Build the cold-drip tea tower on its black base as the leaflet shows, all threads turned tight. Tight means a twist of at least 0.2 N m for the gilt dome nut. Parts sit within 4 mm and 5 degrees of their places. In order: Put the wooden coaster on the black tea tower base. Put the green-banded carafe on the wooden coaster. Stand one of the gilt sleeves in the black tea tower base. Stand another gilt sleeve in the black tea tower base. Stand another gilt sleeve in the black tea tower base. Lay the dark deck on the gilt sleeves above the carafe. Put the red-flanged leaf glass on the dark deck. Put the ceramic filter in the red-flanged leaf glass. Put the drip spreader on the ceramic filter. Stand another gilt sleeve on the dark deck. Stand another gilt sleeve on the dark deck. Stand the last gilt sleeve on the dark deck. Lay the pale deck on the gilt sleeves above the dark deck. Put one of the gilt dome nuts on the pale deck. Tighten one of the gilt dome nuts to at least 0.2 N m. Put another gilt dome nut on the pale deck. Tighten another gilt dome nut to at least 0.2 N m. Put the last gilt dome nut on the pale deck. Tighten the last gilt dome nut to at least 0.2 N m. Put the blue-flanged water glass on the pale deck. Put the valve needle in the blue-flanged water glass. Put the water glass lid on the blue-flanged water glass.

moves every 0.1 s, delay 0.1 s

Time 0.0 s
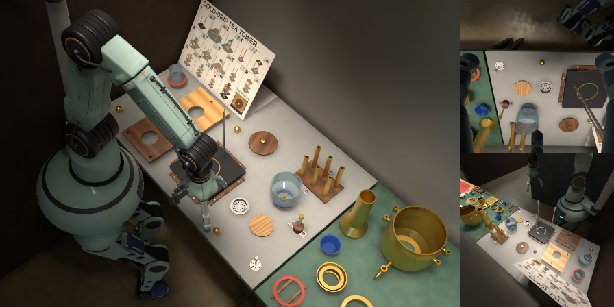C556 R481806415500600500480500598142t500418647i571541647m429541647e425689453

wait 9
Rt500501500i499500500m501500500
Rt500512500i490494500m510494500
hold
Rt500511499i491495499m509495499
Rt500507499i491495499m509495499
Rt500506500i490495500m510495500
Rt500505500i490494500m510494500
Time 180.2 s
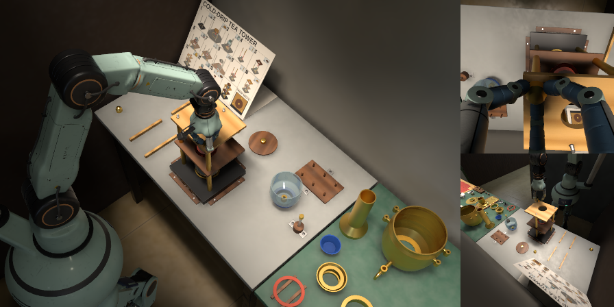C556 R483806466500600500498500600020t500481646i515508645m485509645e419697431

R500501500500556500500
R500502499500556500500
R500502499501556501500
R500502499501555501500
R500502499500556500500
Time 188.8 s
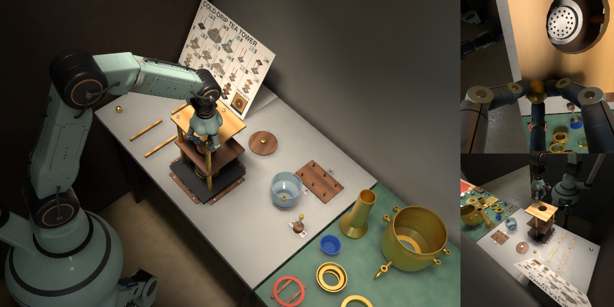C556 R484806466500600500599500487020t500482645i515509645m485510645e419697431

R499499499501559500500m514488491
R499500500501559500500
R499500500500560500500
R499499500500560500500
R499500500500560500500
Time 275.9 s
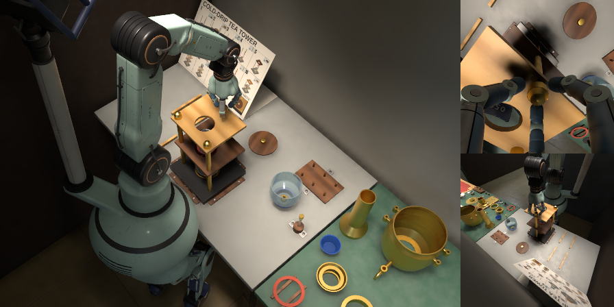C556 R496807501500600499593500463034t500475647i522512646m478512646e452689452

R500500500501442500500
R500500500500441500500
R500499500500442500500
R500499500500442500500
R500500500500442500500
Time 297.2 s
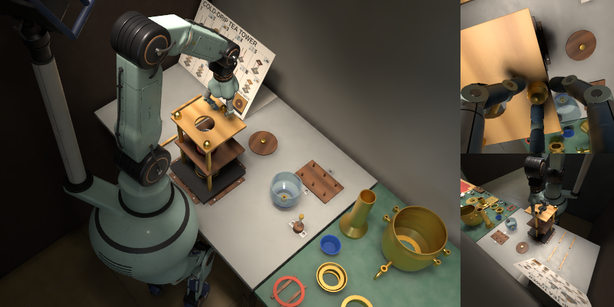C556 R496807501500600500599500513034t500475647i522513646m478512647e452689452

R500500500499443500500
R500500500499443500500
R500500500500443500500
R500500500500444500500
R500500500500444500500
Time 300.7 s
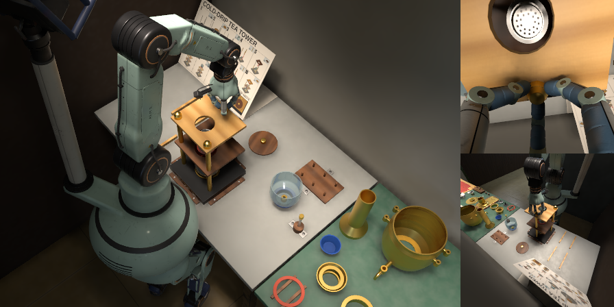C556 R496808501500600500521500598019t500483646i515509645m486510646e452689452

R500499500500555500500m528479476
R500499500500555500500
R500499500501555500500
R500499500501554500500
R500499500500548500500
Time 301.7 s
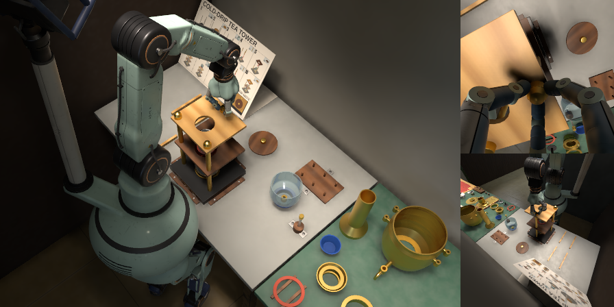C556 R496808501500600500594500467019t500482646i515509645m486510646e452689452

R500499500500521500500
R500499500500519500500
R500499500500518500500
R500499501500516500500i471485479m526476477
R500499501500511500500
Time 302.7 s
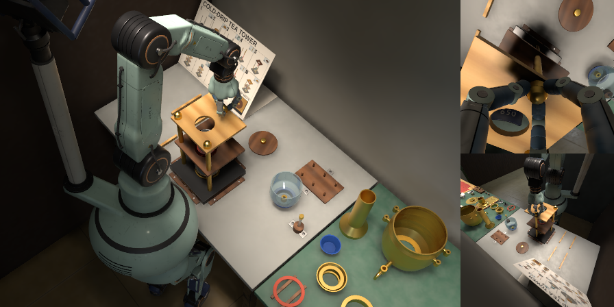C556 R496808501500600500569500428019t500482646i516507645m486510646e452689452

R501499501500505500500
R501499501500505500500
R501499501500506500500
R500500500500498500500
Ri468487478m526483479
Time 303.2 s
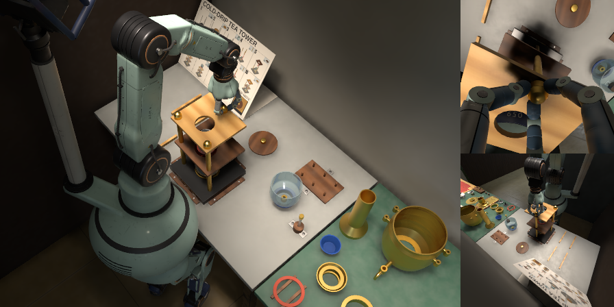C556 R496808501500600500565500424019t500483645i517508646m483499643e452689452

Ri468485477m528490482
hold
Ri469484477m529492482
R501500500500504500500
R501500500500513500500m529493482
R501500499500516500500
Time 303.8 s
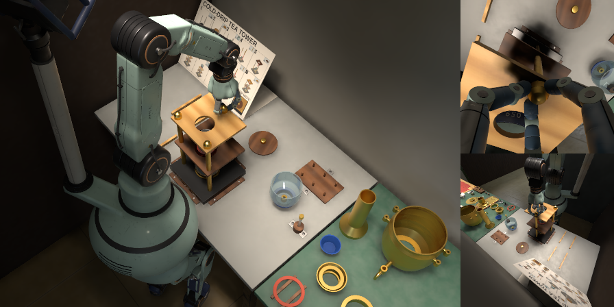C556 R496808501500600500560500420018t500484645i517508646m484501644e452689452

R502500500500510500500m529492482
hold
hold
R501500500500500500500m529492482
hold
hold
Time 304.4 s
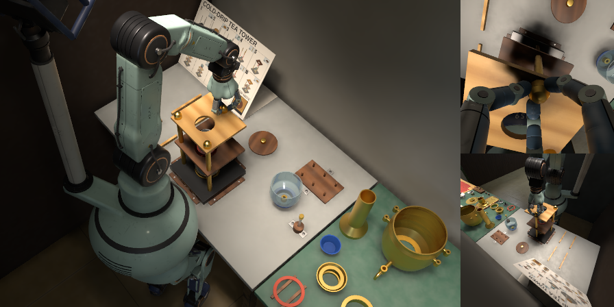C556 R495808501500600500554500416018t500484645i519507646m485503644e452689452

hold
R501500500i465486476m529493483
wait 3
Rm530493482
R502500499500499500500t500513494i479491489m517494492
R503500499500498500500t500501499i498499499m502499499
R504500499500494500500t500498500i501501500m499501500
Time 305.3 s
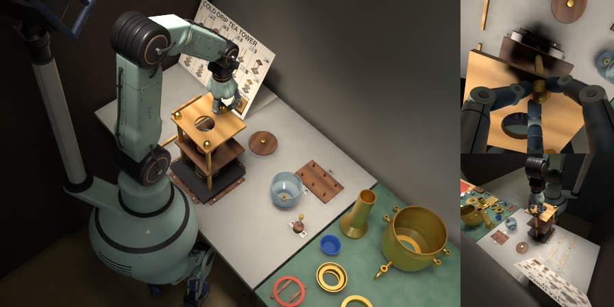C556 R495808501500600499555499416019t500484645i520508646m485503645e452689452

R503500500500489500500t500497499i503502500m497503500
R502500500500478500500t500497499i504503500m497503500
R502500500500460500500i503502500
R501500500500448501500i501501500m499502500
R501500500500445501500
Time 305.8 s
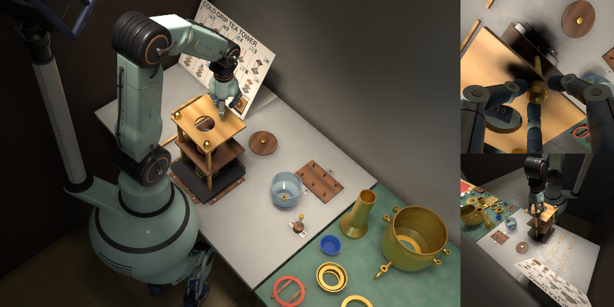C556 R496807501500600500591500460029t500479645i523510646m481506645e452689452

R501500500500444500500
R500500500500444500500
R500500500500443500500
R500500500500443500500m500499500
R500500500500443500500
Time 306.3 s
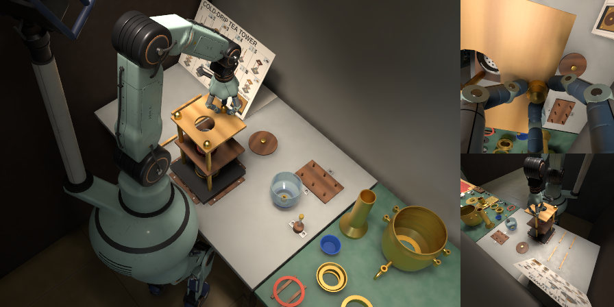C556 R496807501500600500579500561029t500478645i523510646m481507645e452689452

R500500500500444500500m499501500
R500500500500455500500t500498501i499501500m498503501
R500500500500477500500t500497501i499502500m498504501
R500500500500494500500m498504501
Rt500498501m499503501
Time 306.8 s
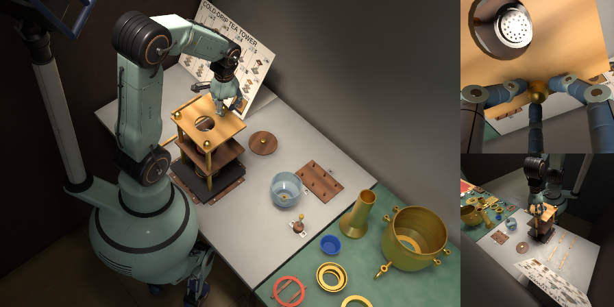C556 R496807501500600500528500596032t500476646i522512646m479510646e452689452

hold
Rt500503501i496498501m504499501
R500500500500502500500t500504500
R500500500500505500500t500505500i496498500m504498500
R500500500500507500500t500505500i495497500m505497500
R500500500500509500500t500503499i494497498m506497498
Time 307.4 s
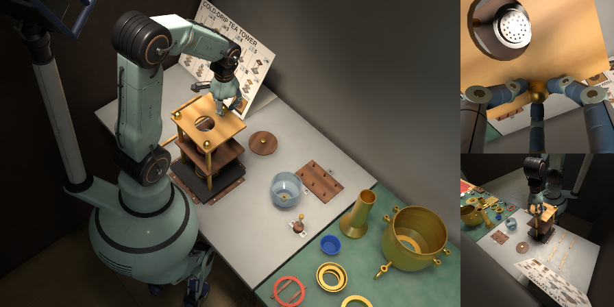C556 R496807501500600500533500594026t500479647i519511647m481511647e452689452

R500500500500512500500t500512494i482490491m517490491
R501500500500515500500t500519489i474486483m523486484
R501500500500516500500t500516492i477489486m520488487
R501499500500516500500t500517491i474489484m521486485
R500499500500516500500t500520489i470489481m523483483
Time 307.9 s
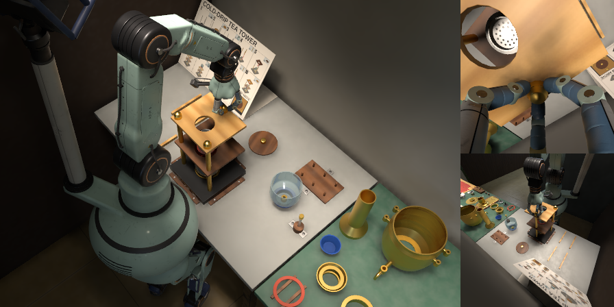C556 R496808501500600500556500583020t500482645i518506646m487510645e452689452

R500499500500515500500t500522487i467488477m525481479
R501499500500516500500t500523486i465489476m526479478
R501499500500514500500m525478478
R501498500500510499500i464491476m524477478
R501498500500507499500
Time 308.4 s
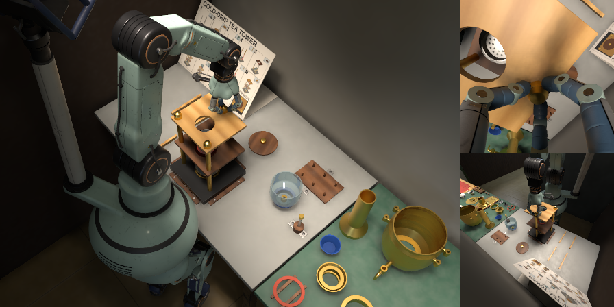C556 R496808501500600500576500565019t500483645i519504646m488512645e452689452

R501499500500505500500i463492476m524476478
R501499500500505500500
R501498500500506500500i463493476m523475478
R501498500501506500500
R501499500501506500500i462494476m523474478
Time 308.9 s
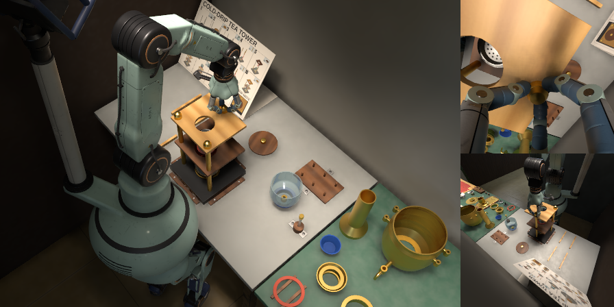C556 R496808501500600500582500557019t500483645i518505646m488512645e452689452

R501499500500505500500
R500499500499506500500t501524486i469486477m521474478
R500500500500499500500t501524486i475481479
Rt501525486i493480490m523477479
Ri501486499m527499485
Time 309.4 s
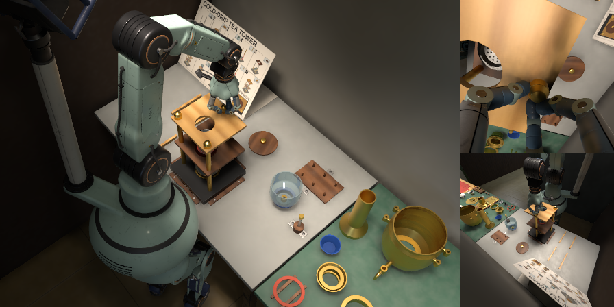C556 R496808500499600500585501553012t500486644i487506630m491490637e452689452

Rt500522488m523503489
Rt500523487i501487499m524502488
Rt500523488i501488500m523502490
R501501501500500500500t500518492i505490505m517505496
Rm517505495
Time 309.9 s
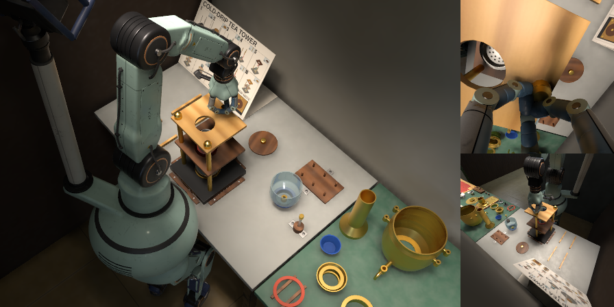C556 R496807500500600500585500553011t500486646i487506632m492490639e452689451

R501502502i505490503
Rt500521490i500488499m521502491
R502502503t500520490i498491499m519498491
R503502504500497500500t500515492i503495502m513501494
R504503506501495499500t500499497i517503507m498510500
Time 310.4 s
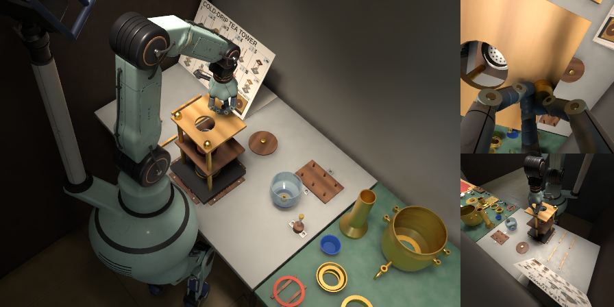C556 R495807500499600500584501554009t500488647i488506636m493490642e452689451

R504504506501490499500t500487499i529510510m485518504
R503503505500484499500t500485500i531512511m482520505
R501502505500469500500t500487500i537513513m484518505
R498503503500453500500t500493500i536509510m493513502
R498503502500444500500t500499500i536509511m499507501
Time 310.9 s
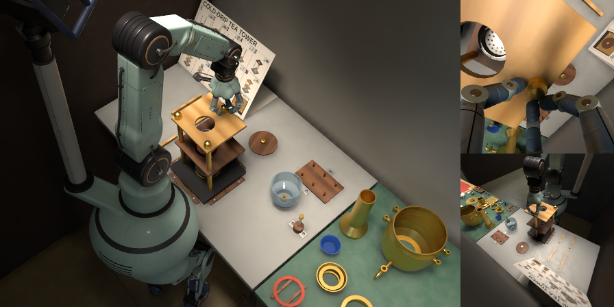C556 R497807502500600501559499581031t500472647i507515641m476508646e452689452

R499501502500443500500t500502500i514498503m502504500
R500500501500443500500i500496499m502500499
R500501501499444499500t500512495i480486492m515491493
R500501500500443499500t500522490i468481484m527484485
R500500500500444499500t500525487i466481480m531482480
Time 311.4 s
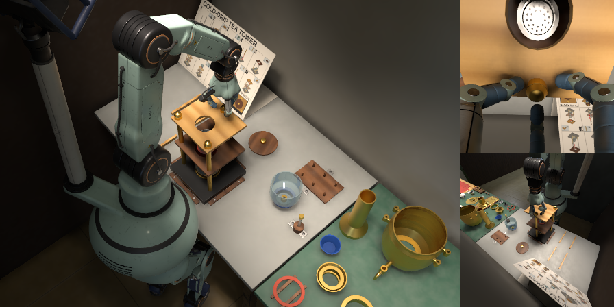C556 R497808502500600500457500590027t500478644i521512644m483510643e453689453

R500499500500443499500t500518491i479487488m519489488
R501499500500446500500t500511495i490488494m513496494
R500500499499466500500t500503499i499488498m504504500
R500500498500487500500t500496502i508490502m495512505
R500500498500497500500t500494502i510492502m493512505
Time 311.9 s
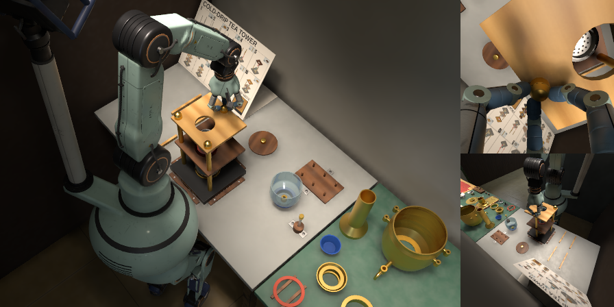C556 R496808503500600500404500528018t500482643i512517643m488503641e452689453

Rt500495502i511494502m493509504
Ri503500500m497500501
R501500500500502500500t500506498i491496496m508493496
R500500500500504500500t500518492i477489488m522485487
R500500500500506500500t500525487i470484481m528482480
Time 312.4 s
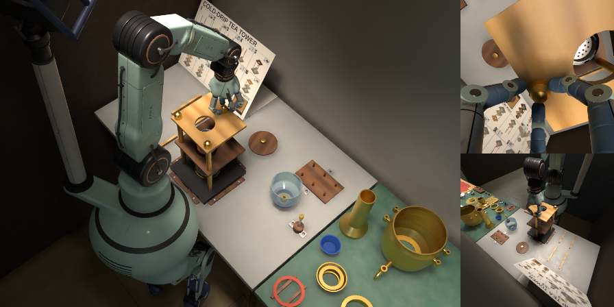C556 R497808502500600501404500529024t500480644i520511644m485509644e452689452

R501500501500507500500t500519490m525485482
R501499500500510500500t500513493i477488487m519490488
R501499500500514500500t500510495i480490489m515494491
R501500500500516500500t500513494i476489487m518492489
R501500500500516500500t500515491i472488483m520489486
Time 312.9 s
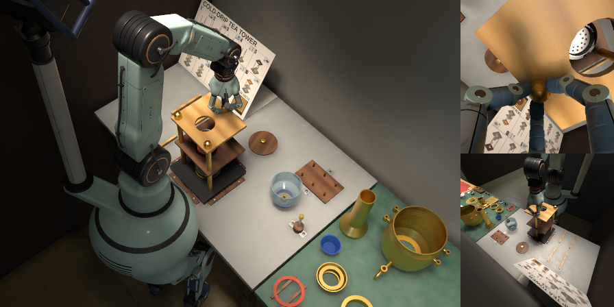C556 R497808502500600500412500547019t500484643i520508644m488508643e453689453

R500499500500516500500t500517490i469488480m522486483
R500500500500516500500t500517490i467489480
R500500499500516500500i466491480m520485484
R500499499500516500500i466493481m518484485
R500499499500512500500
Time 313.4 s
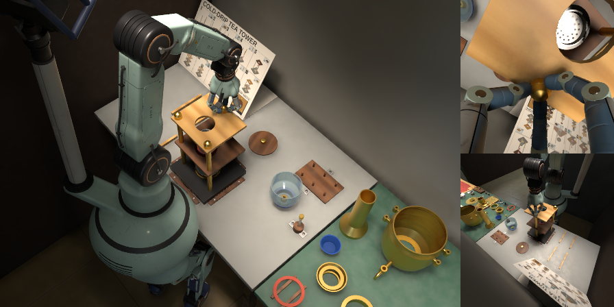C556 R497808502500600500429500571019t500484643i523505644m491510642e453689453

R499499499500508500500i465495481m517482485
R499500500500497500500i464496480m516481485
hold
Rt501517490i463497480m516480485
hold
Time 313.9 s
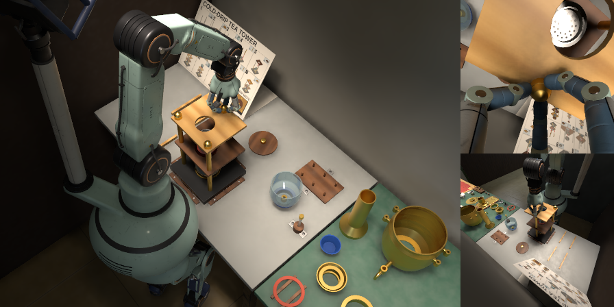C556 R497808502500600500431500572019t500484643i522505644m491510642e453689453

Rt501517490i463498480m516480485
Rt500510495i478495490m510490493
Rt500501500i498500500m501499500
Rt500498500i502501500m499501500
Rt500496500i503502500m497502500
Ri502502500m497502500
hold
Rt500499500i499500500
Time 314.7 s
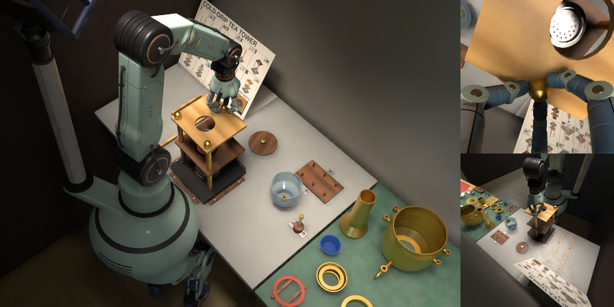C556 R497808502500600500432500573027t500479644i526506645m487512643e453689453

hold
Rt500499500i498501500m497501500
Rt500496502i499504501m493502502
R500494500t500494502i500506501m491502502
R500481500t500495502i500505501m493501502
R500478500t500497501m495501502
R500488499t500498501i500502501m497500501
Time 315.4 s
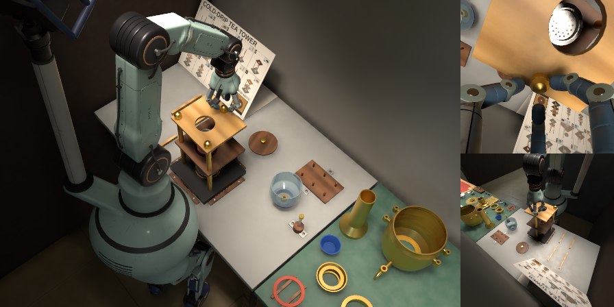C556 R497802502500600500432500573037t500474646i524512646m478514645e450688450

Ri500502501m497500501
hold
Rt500499500
R505499496500503500500t500489500i509506500m490506500
R516497488500508500500t500477500i519512500m480512500
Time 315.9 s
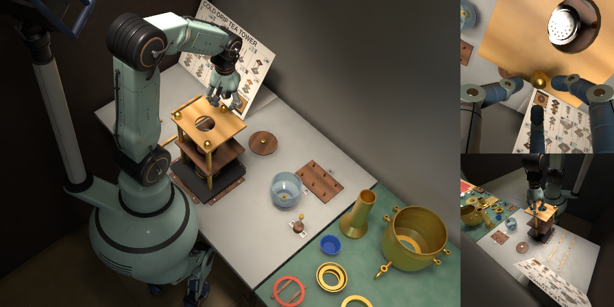C556 R498801502500600500433500574043t500470646i526515647m474515646e450688449

R528495479500513500500t500467500i529517500m471517500
R538493470500518500500t500464500i531518500m469518500
R545494465500521500500
R547497463499521500500
R548504464499521499500
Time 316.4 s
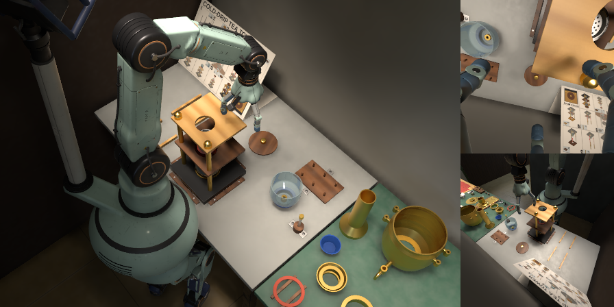C556 R519798485499600501461499592126t500428647i561535647m439535647e455689450

R546513465499520499500
R542525467499519499500t500501500
R536537470499516499500
R528546474499514499500
R521551477500512499500
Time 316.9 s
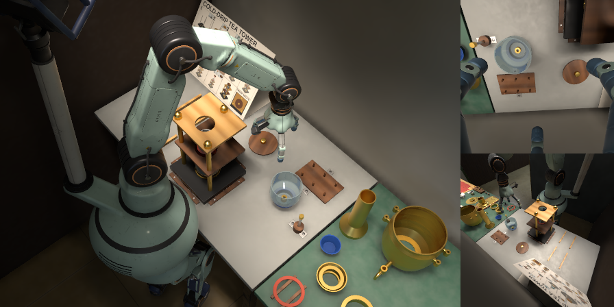C556 R539813468499600500493500600128t500428647i562536647m438536647e475695453

R517553479500510499500
R516554479499510499500
R514549482499510499500
R511539486500508499500
R507524491500504499500
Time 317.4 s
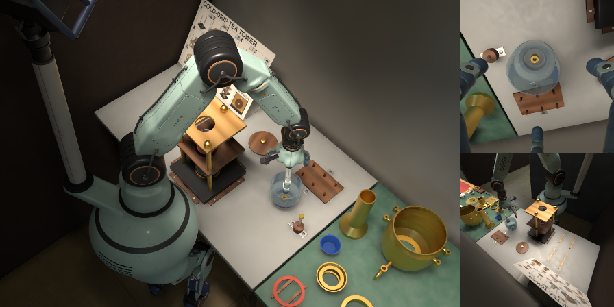C556 R548839458499600500511500599128t500428647i562536647m438536647e496707454

R502511496
R500503500
hold
R500500500
R500508501t500505500i497498500m504497500
